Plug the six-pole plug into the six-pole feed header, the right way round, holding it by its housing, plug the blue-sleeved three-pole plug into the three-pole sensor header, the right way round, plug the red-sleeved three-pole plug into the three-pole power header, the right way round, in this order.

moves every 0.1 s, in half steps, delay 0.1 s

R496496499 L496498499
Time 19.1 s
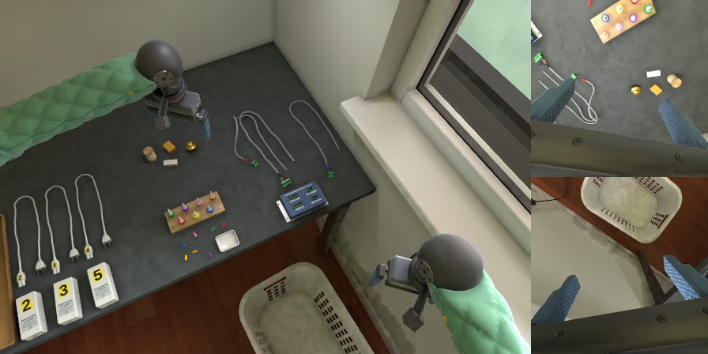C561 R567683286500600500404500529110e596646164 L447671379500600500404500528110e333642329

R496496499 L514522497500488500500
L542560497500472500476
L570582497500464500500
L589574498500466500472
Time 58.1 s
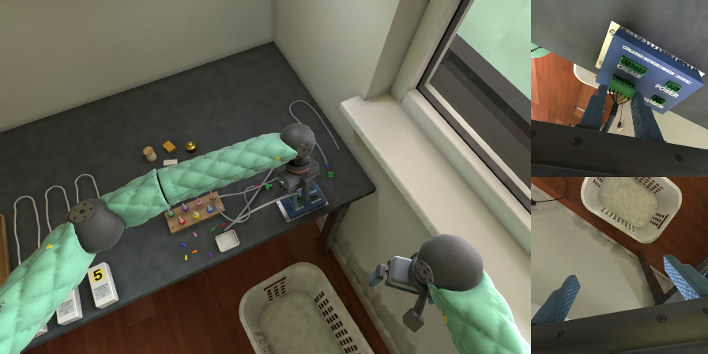C561 R567683285500600500404500529110e596646164 L521725354508593465579515559032e402671316

hold
hold
hold
hold
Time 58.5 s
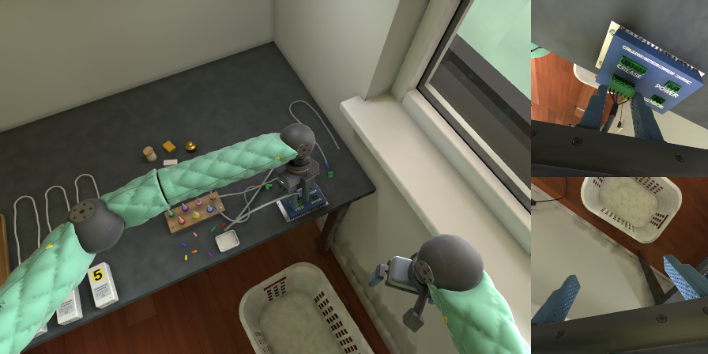C561 R567683285500600500404500529110e596646164 L521725354508593465579515559032e402671316

hold
hold
hold
hold
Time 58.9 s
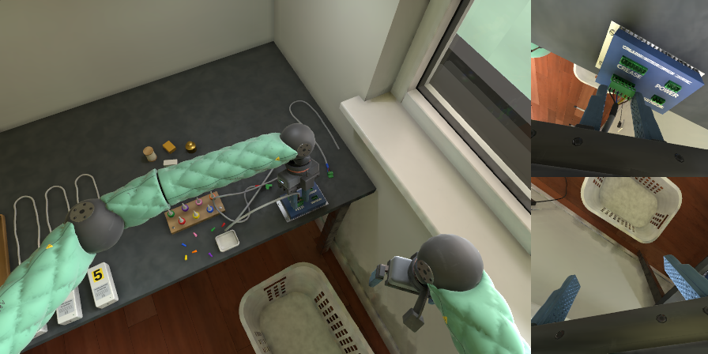C561 R567683285500600500404500529110e596646164 L521725354508593465579515559032e402671316

hold
hold
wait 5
L497498497498500499490
L497500497496502500500
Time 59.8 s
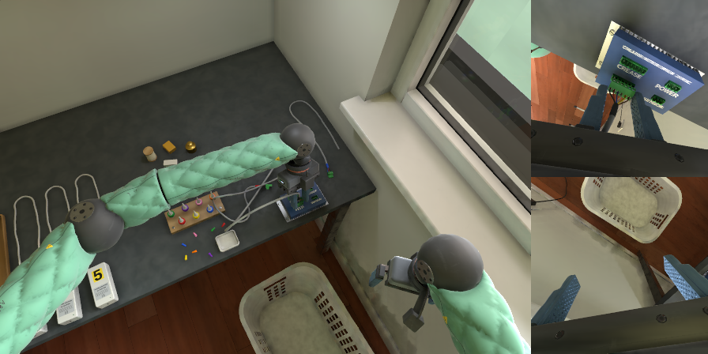C561 R567683285500600500404500529110e596646164 L521725354508593465579515559032e402671316

L497502497
L497504497
L496506499
L496508499
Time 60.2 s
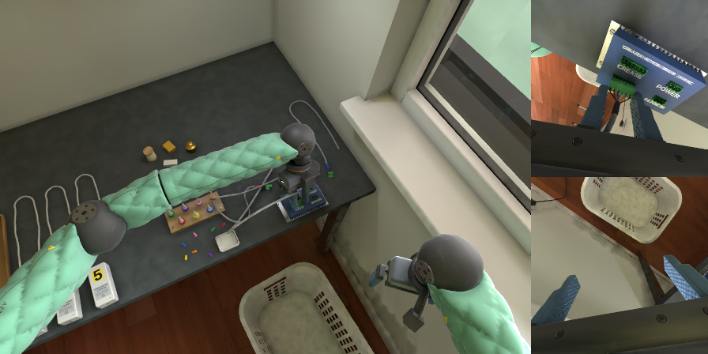C561 R567683285500600500404500529110e596646164 L521725354507593463580516558031e403671316

hold
hold
hold
hold
hold
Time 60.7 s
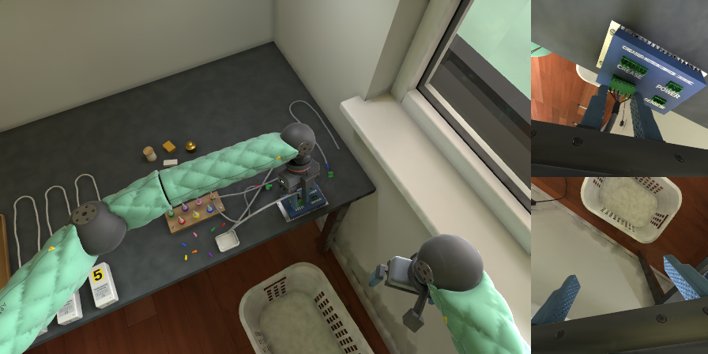C561 R567683285500600500404500529110e596646164 L521725354507593463580517558031e404671315

hold
L497500497
L497494497502500501500
L497492497504504500500
L497492497509510499500
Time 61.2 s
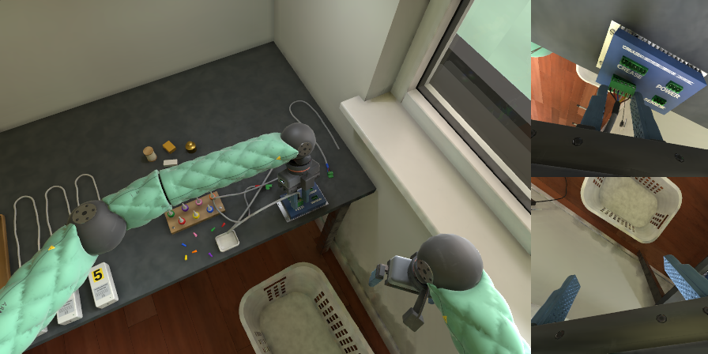C561 R567684286500600500404500529110e596646164 L521725354507593463580517557031e404671315

L495492496511512500500
L494494498511512500500
L496496499
hold
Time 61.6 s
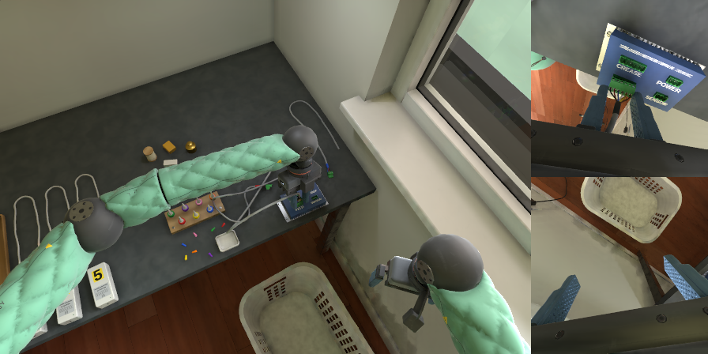C561 R567683285500600500404500529110e596646164 L521724354505595469585512552030e402670316

L499498497502500501500
hold
hold
hold
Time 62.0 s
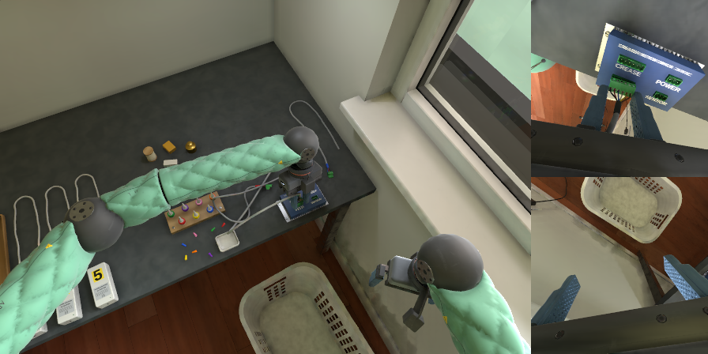C561 R567683286500600500404500529110e596646164 L521724353504595470585512552030e403669316

hold
L496496499
hold
hold
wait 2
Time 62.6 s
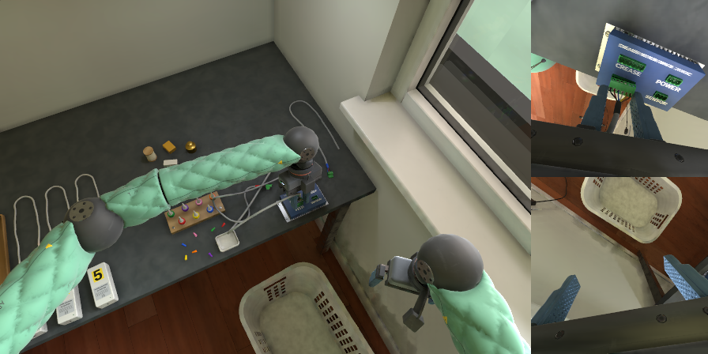C561 R567683286500600500404500529110e596646164 L521724353505595470585512552030e402669316

hold
hold
hold
hold
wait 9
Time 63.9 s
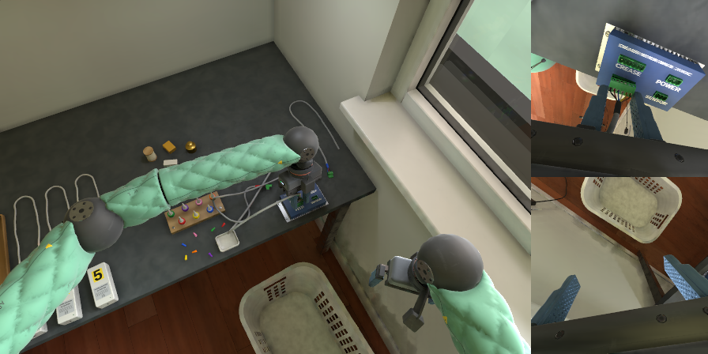C561 R567683286500600500404500529110e596646164 L521724353505595470585512552030e402669316

hold
hold
hold
hold
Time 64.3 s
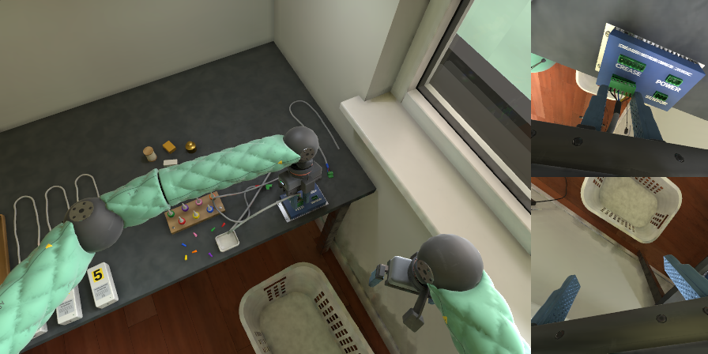C561 R567683286500600500404500529110e596646164 L521724353505595470585512552030e402669316

hold
hold
hold
hold
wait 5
